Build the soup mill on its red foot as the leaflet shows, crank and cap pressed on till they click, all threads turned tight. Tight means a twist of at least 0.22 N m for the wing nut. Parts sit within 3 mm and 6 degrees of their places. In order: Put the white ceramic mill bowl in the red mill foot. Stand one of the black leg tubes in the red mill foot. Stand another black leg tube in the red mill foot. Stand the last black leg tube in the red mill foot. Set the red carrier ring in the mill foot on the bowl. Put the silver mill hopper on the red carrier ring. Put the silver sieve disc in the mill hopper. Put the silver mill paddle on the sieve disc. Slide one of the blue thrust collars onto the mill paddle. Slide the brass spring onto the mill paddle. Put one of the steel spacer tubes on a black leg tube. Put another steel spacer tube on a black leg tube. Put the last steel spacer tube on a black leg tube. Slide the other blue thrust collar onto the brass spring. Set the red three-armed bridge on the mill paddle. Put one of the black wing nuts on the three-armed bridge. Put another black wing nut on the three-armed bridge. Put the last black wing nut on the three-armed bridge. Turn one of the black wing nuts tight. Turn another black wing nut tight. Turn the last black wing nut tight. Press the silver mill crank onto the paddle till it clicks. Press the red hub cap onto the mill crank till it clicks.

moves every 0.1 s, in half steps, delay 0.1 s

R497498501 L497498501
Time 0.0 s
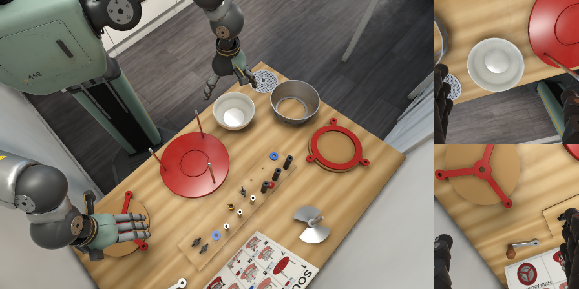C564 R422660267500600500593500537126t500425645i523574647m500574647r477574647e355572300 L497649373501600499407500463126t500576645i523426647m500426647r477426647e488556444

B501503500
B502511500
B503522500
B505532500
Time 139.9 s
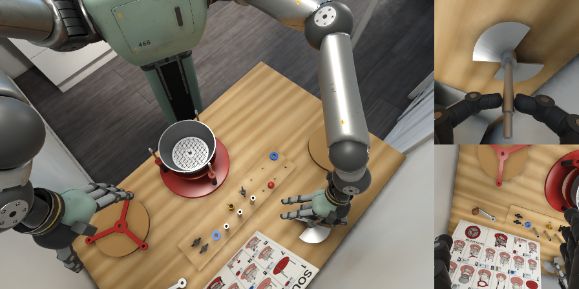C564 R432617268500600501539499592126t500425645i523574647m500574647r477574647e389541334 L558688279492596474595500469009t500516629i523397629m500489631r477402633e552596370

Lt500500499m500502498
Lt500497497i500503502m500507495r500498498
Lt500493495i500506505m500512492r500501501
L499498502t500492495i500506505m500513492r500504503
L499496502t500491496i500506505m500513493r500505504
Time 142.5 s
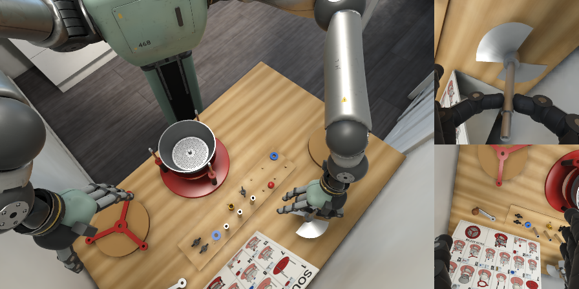C564 R432617268500600501539499592126t500425645i523574647m500574647r477574647e389541334 L550675283492596474595500469006t500515629i523421645m500491631r477413641e556586376

L424440547501502503500
L425442545
L422440547501502503500
L424440547
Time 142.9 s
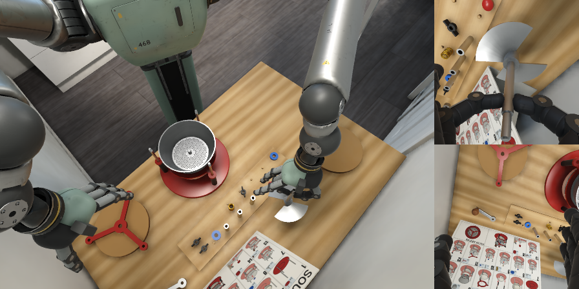C564 R432617268500600501539499592126t500425645i523574647m500574647r477574647e390542334 L531661294490596474595501468006t500515629i523421645m500491631r477413641e560575384

L424440547502502501500
L425440545
L423440545501502503500
L422440547e484466505
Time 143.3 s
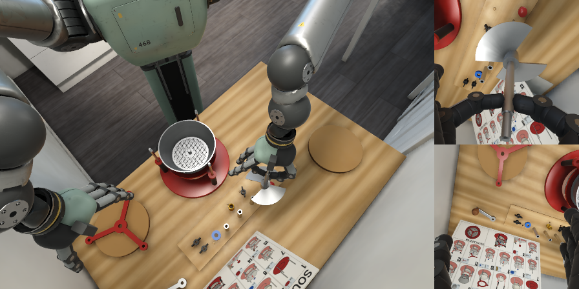C564 R432617268500600501539499592126t500425645i523574647m500574647r477574647e390542334 L514648304489596475594502467006t500515629i523421645m500491631r477413641e559568386

L424442547499502502500e480464504
L420448548499504502500e477468499
L417456549e475472494
L414470553502502501500e472478489
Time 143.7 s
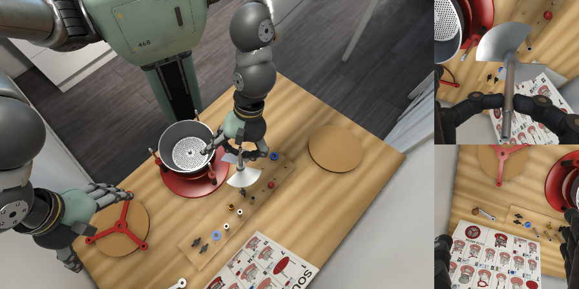C564 R432617268500600501539499592126t500425645i523574647m500574647r477574647e390542334 L499637313488596474594503465006t500515629i523421645m500491631r477413641e556562388

L412480554501502503500e469482484
L410490553501502503500e469486480
L409496555501502503500e464488476
L412506554e460492473
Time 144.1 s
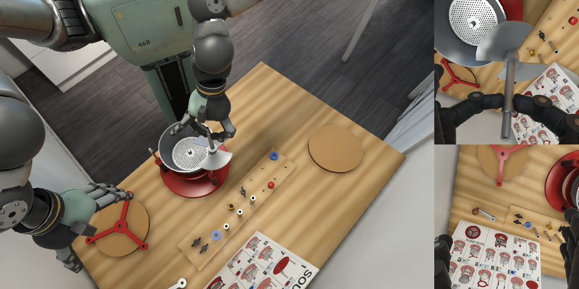C564 R432617268500600501539499592126t500425645i523574647m500574647r477574647e390542334 L480633324487596475593504464006t500515629i523421645m500491631r477413641e549557385

L417516551499502502500e459496470
L437530539
L463544524502502501500
L484556512
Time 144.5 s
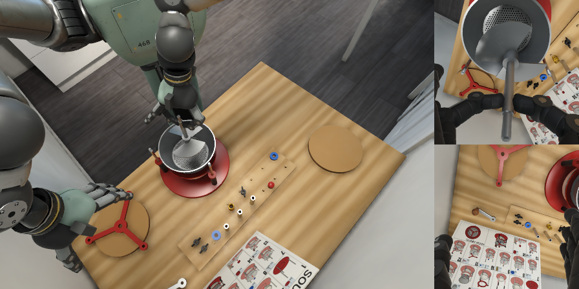C564 R432617268501600501539499592126t500425645i523574647m500574647r477574647e390542334 L461638334486596476593504463006t500515629i523421645m500491631r477413641e539557377

L498560506
L503558505
L501546504
L499524504
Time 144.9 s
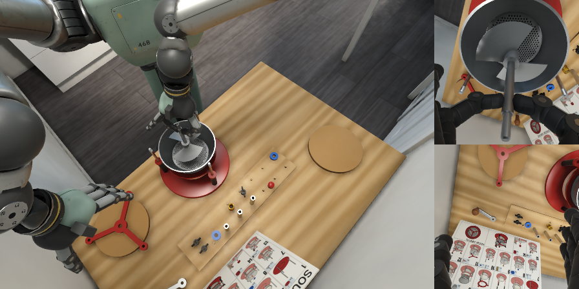C564 R432617267500600501539499592126t500425645i523574647m500574647r477574647e390542334 L460650335486596477593505462006t500515629i523421645m500491631r477413641e539563373

L499506504
hold
hold
hold
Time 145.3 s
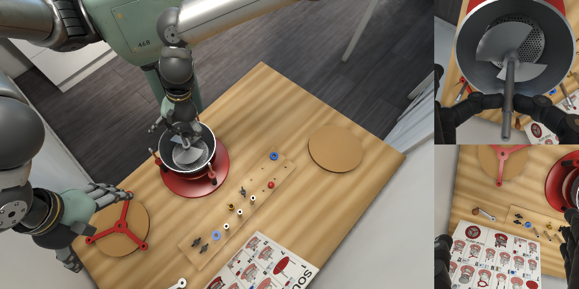C564 R432617268501600501539499592126t500425645i523574647m500574647r477574647e390542334 L460654335485596476592505462006t500515629i523421645m500491631r477413641e539565371

hold
L504498501
hold
L502498501
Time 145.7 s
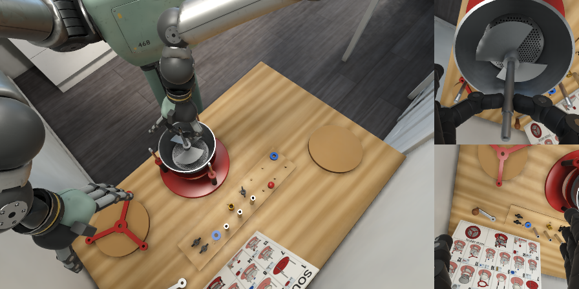C564 R432617268501600501539499592126t500425645i523574647m500574647r477574647e390542334 L461654335485596476592505462006t500515629i523421645m500491631r477413641e539565372

hold
hold
hold
L501500504
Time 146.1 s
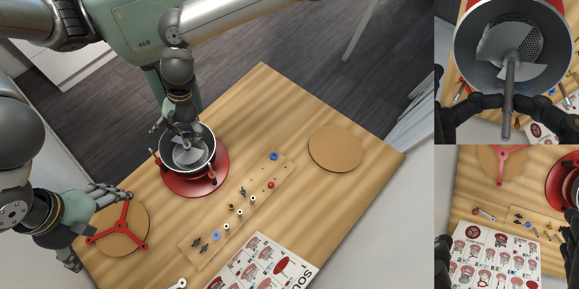C564 R432617268501600501539499592126t500425645i523574647m500574647r477574647e390542334 L461654334485596476592505462006t500515629i523421645m500491631r477413641e539565371

L501506504497500501500
L501510504
L501508504499500502500
L501508504e502500501
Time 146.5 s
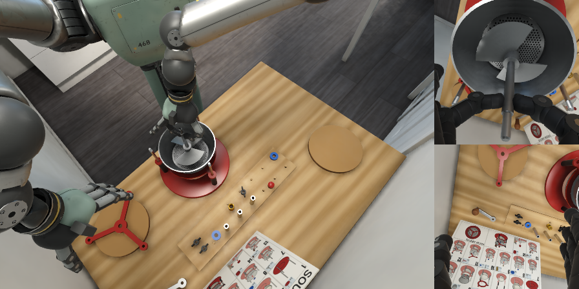C564 R432617268501600501539499592126t500425645i523574647m500574647r477574647e390542334 L461656335484596476592505462006t500515629i523421645m500491631r477413641e540567371

L501508503e501502498
L499508502e499508496
L499510504
L499510504
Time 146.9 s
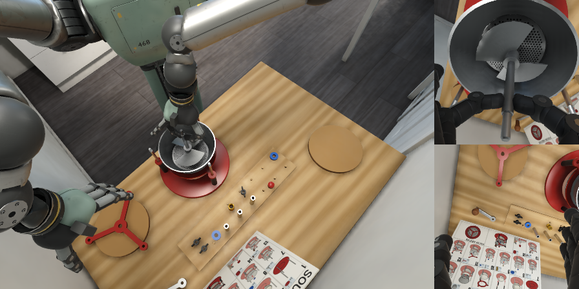C564 R432617268501600501539499592126t500425645i523574647m500574647r477574647e390542334 L461658335484596476592506462006t500515629i523421645m500491631r477413641e540567371

L501508503
L501508503
L501508503
L499510504
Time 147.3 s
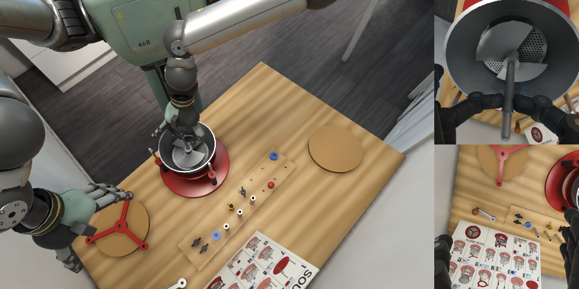C564 R432617268501600501539499592126t500425645i523574647m500574647r477574647e390542334 L461660335484596476592506462006t500515629i523421645m500491631r477413641e540569370

L499510502
L501508503
L501508503
hold
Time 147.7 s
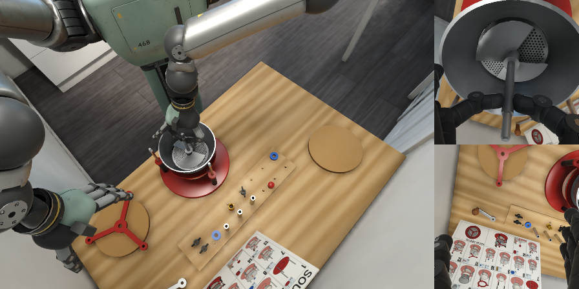C564 R432617268501600501539499592126t500425645i523574647m500574647r477574647e390542334 L461663334484596475592506462006t500515628i523421645m500491630r477413641e539571369

L501496504
hold
L501498503
hold
hold
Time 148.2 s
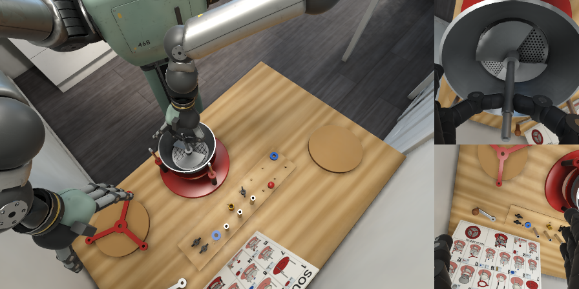C564 R432617268501600501539499592126t500425645i523574647m500574647r477574647e390542334 L461663334484596476592506462006t500515629i523421645m500491630r477413641e540570369

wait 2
Ri500505498r500505498
Ri500514493r500514493
Ri500523487r500523487
hold
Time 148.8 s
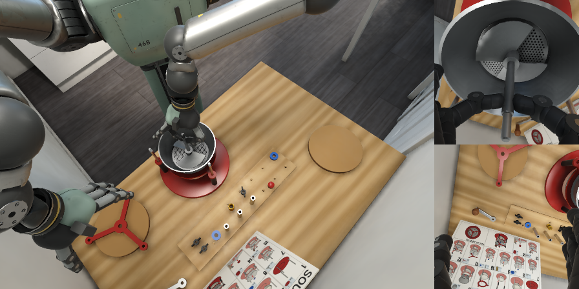C564 R432617268501600501539499592126t500425645i523579645m500574647r477579645e390542334 L461663335484596476592506462006t500515629i523421645m500491630r477413641e540570369

Ri500513491r500513491
Ri500509493r500509493
Lt500493497i500501500m500515490
hold
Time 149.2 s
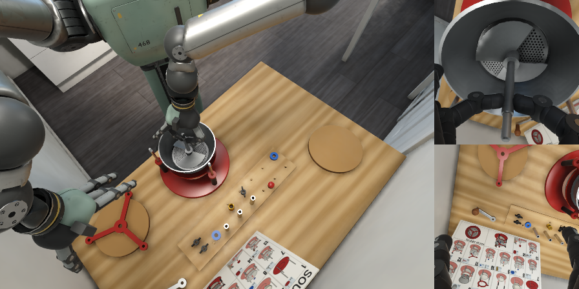C564 R432617268501600501539499592126t500424645i523601631m500574647r477601631e390542334 L461663335484596476592506462006t500515629i523421645m500491630r477413641e540570369

R503502503t500502500m500499500 Lt500495498m500511493
R511518504500492500500t500505500m500495500 Lt500498499i500499500m500504498r500499500
R523536505500484500500t500508500m500492500 Lt500500499m500500501
R529548507500482500500t500510500m500490500 Lt500501500m500499500
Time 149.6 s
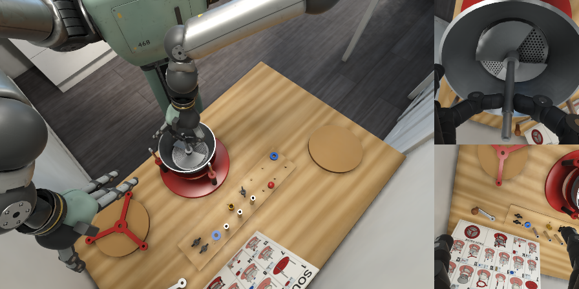C564 R434620268500600501535499594125t500428645i523603629m500570647r477603629e390543332 L461663335484596476592506462007t500515629i523422645m500490631r477413641e540570369

R532552506500480500500t500510500m500490500e505534470
R532554506498478499500t500509500m500490500 Lt500501500m500499499
R532556506498480499500t500507499m500489499e512536470 L499500502t500503499m500497499
R532554506500480500500t500506499m500489499e515538471 Lt500507499i500492496m500492499r500496497
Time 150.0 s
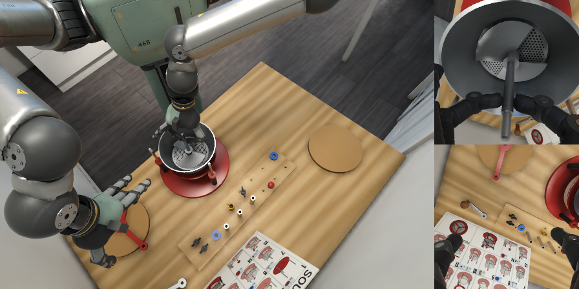C564 R440630268500600501522499598103t500438646i523603629m500559647r477603629e390548328 L461663334484596476592506462010t500516629i523421645m500489631r477412641e540570369

R532552506500478500500t500506500m500489500e520536475 Lt500509500i500486492m500489499r500491493
R534552506498478499500t500507500m500490497e522534478 Lt500506500i500486492m500492500r500489492
R534554506498480499500t500508500m500489492e520540475 L501494503t500502501i500488492r500490492
R532554506500480500500t500509500m500489488e524538476 L501474503i500491493r500493495
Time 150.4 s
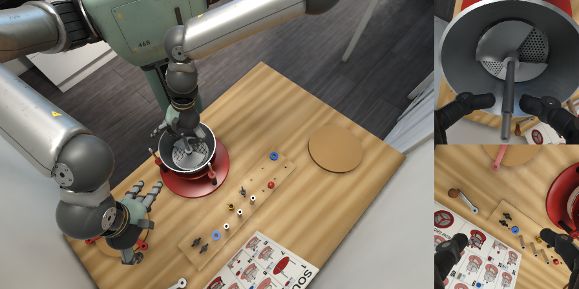C564 R448644269500600501504499600080t500446645i523603629m500543645r477603629e394557321 L461663334484596476592506462027t500524628i523407637m500479630r477403634e540570369

R532552506500480500500t500509497m500490487e527534481 L499454502
R532552506500480500500t500509495m500491492e525542481 L501440504i500496497
R531552508500480500500t500509492m500496496e525546481 L508438507r500499499
R532554506498478499500t500509489m500497499 L534448511503500497500i500496497r500499499
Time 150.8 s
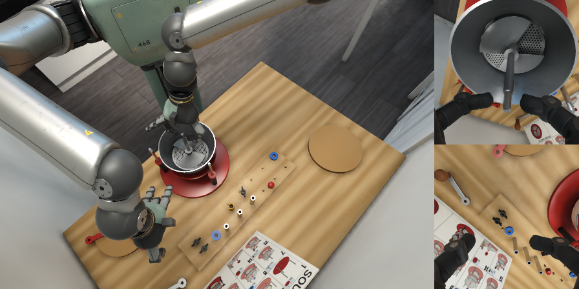C564 R454655270500600501491499600059t500455643i523603629m500531632r477603629e398563318 L461655335484596476592506462028t500524629i523403634m500478630r477399630e540566372

R534554505498478499500t500509488 L562464516508500494500i500496496
R534554506500480500500t500509491e530546486 L581478522511500493500
R532552506500480500500t500507500i500499501m500490496r500499501 L593486525513500493500i500497497
R530554505498478499500t500495504i500499500m500499500r500499500 L595488526513500492500i500498498e550494554
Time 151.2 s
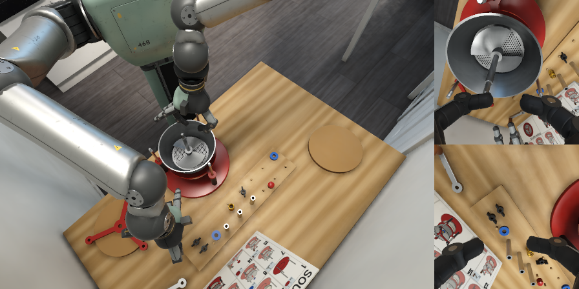C564 R461667271500600501475499597044t500467630i523603629m500529631r477603629e404571315 L473646338488597480593504462027t500523629i523401632m500478630r477398629e548562380

R532552506498478499500t500498499e534548492 L595488526513498492500e536476560
R532552506500480500500t500501497i500501499r500501499e538552493 L593486525511498491500e529472562
R528552505500480500500 L589486524511500491500e522472557
R530554505498478499500t500506499i500502498m500490496r500502498 L589488524513500492500i500497498e515476553
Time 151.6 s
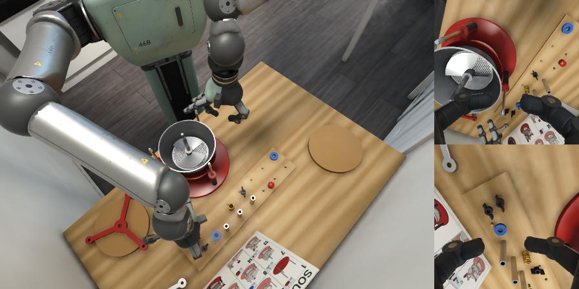C564 R468679271500600501460499592042t500467630i523599632m500527631r477599632e411581314 L494644343493599489593502463027t500523629i523402633m500478630r477398629e558558394

R532552504498480499500t500502500i500504497m500501500r500504497e537552501 L583488522511500491500e508472549
R530548503500480500500 L568490517509500492500i500496496e504478535
R530544505501478498500i500503497r500503497 L546492513506500494500i500497497e503490518
R532538506499478497500 L523496507e501498504
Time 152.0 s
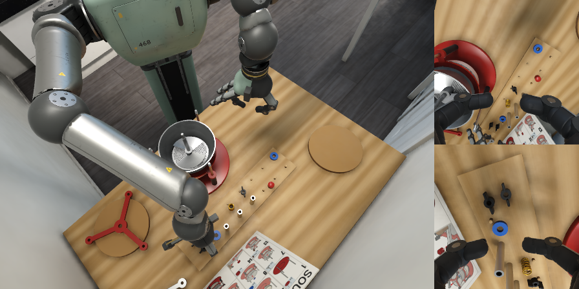C564 R475690272500600501446499584037t500471629i523601630m500525630r477601630e419590314 L512642348498600497593500463027t500523629i523400631m500478630r477398629e561553405

R530534505498480499500e542542513 L505496504
R518536504498486499500e532548512
R505540504500494500500e523542507 Le498502493
R499526502500498500500
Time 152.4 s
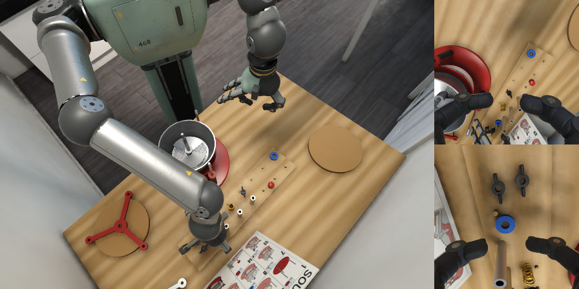C564 R482699273500600501434500575040t500471629i523603629m500528631r477603629e426598316 L516641349500600498593500463027t500523629i523398629m500478630r477398629e561552407

hold
hold
hold
hold
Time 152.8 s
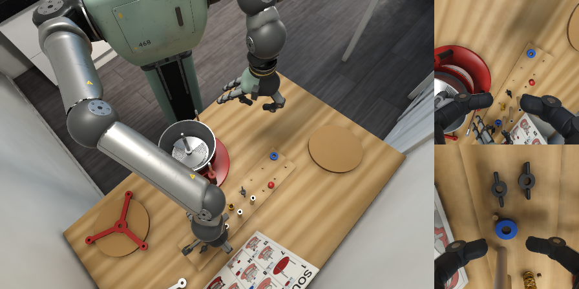C564 R482703273500600501434499575040t500471629i523603629m500528631r477603629e427601317 L515641349500600498593500463027t500523629i523398629m500478630r477398629e561552407

hold
L496500501
hold
L496498501
hold
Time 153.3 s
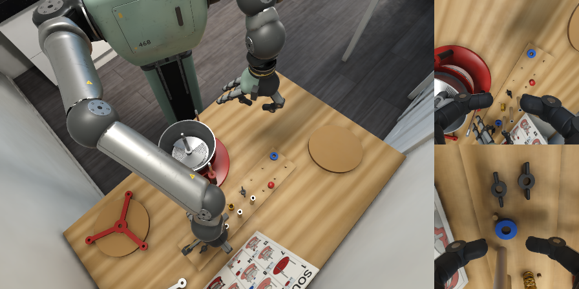C564 R482703273500600501434499575040t500471629i523603629m500528631r477603629e427601317 L515641348500600498593499463027t500523629i523398629m500478630r477398629e561552406

hold
hold
R497510503
R497522503
R497526503
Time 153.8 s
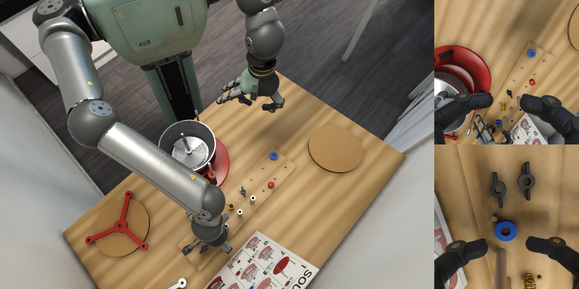C564 R482705273500600501434499575040t500471629i523603629m500528631r477603629e428602317 L515641348500600498593499463027t500523629i523398629m500478630r477398629e561552406

R497524503
R499526504e508532507
R497522501e507534504 Le497500495
R497512503
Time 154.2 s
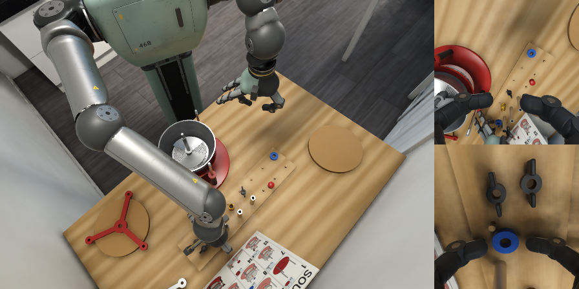C564 R482711273500600501434499575040t500471629i523603629m500528631r477603629e429608317 L515641348500600498593500463027t500523629i523398629m500478630r477398629e561553407

R495502503498500499500
R496502505
hold
Rt500503500m500499501
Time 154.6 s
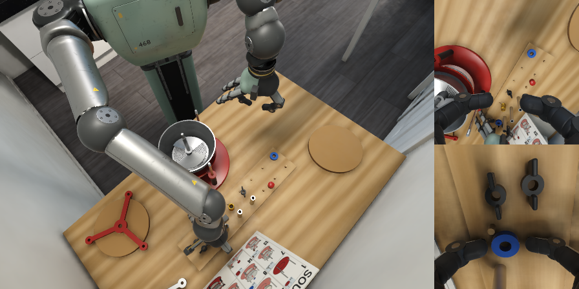C564 R482711273500600500434500575039t500471629i523603629m500527630r477603629e428608317 L515641348500600498593499463027t500523629i523398629m500478630r477398629e561552406

Rt500507500m500495501
Rt500510500m500492501
Rt500511500m500489500
Rt500500499i500499501m500497499r500499501
Rt500502497i500495504m500492496r500495504
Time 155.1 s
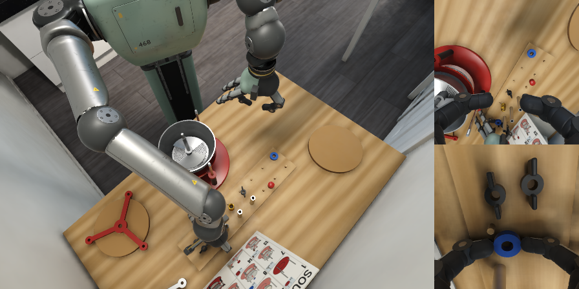C564 R482711273500600500434500575026t500479629i523603629m500522631r477603629e428608317 L515641348500600498593499463027t500523629i523398629m500478630r477398629e561552406

Rt500505495i500494505m500487492r500494505
Rt500507496i500494505m500486493r500494505
R497496503t500506498i500494505m500491497r500494505
R497482503i500494505m500490497r500494505
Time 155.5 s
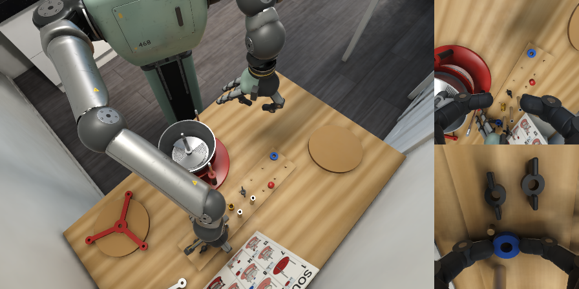C564 R482712273500600500434500575024t500478627i523597633m500520629r477597633e428608317 L515641348500600498593500463027t500523629i523398629m500478630r477398629e561552406

R497468503t500506498i500493505r500493505
R496462501t500507498i500493504m500489496r500493504
R497466501t500508497i500494504m500488495r500494504
R497480503i500494504r500494504
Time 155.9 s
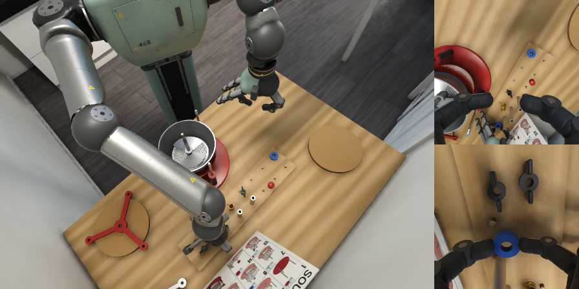C564 R482706273500600500434500575024t500478628i523589639m500520630r477589639e427604316 L515641348500600498593500463027t500523629i523398629m500478630r477398629e561552406

Rt500508497i500494504m500487494r500494504
Ri500497502m500486494r500497502
R497498501
Rt500509496i500501499m500486493r500501499
